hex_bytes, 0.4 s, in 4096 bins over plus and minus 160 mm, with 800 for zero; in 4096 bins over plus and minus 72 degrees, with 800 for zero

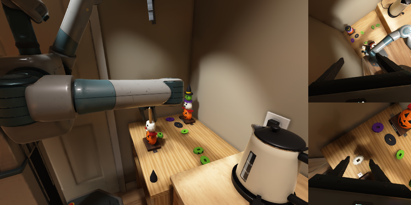R -46 481 865, 15 96 25, 92 -4 -40, 78. L -3 -136 913, 7 100 -1, -9 0 -100, 128. Base. Camera 577, -1 38 93, 100 3 0

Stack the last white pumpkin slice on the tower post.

79A80499588A6DD4EC6427FD7FD7FF800800800000800800800
